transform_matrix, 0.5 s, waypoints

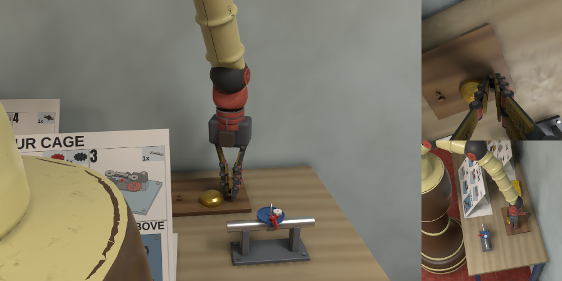R 649 -32 45, 1 0 -100, 14 -99 0, 10. Camera -101 -314 516, 84 37 -40, 40 -92 -2
matrix: 0.990 0.141 0.007 0.649 0.141 -0.990 -0.001 -0.032 0.006 0.002 -1.000 0.045; gripper: 0.010

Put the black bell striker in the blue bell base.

matrix: 0.986 0.167 0.002 0.645 0.167 -0.986 0.000 -0.033 0.002 0.001 -1.000 0.095; gripper: 0.007
